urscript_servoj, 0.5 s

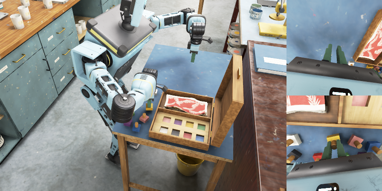R joints 115 33 -101 136 -101 83 -107, 318 -108 55, 0 0 -100, 50 -87 0, 17. L joints 116 62 -77 124 -84 100 -102, 415 277 177, 0 0 -100, 26 -97 0, 16. Torso joints 394. Base. Camera 782 -949 996, -38 63 -67, 86 51 0
servoj([2.0036, 0.5836, -1.7568, 2.3728, -1.7559, 1.4557, -1.8626]) # right
rq_move(217) # right
servoj([2.0296, 1.0785, -1.3407, 2.1657, -1.4689, 1.7496, -1.7875]) # left
rq_move(217) # left
set_torso([0.394])
set_base([0.000, 0.000, 0.0000])

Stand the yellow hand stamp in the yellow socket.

servoj([2.1022, 0.5997, -1.6603, 2.2508, -1.5736, 1.4976, -1.9605]) # right
rq_move(228) # right
servoj([2.0276, 1.0781, -1.3421, 2.1651, -1.4706, 1.7482, -1.7879]) # left
set_base([0.000, 0.000, 0.0001])
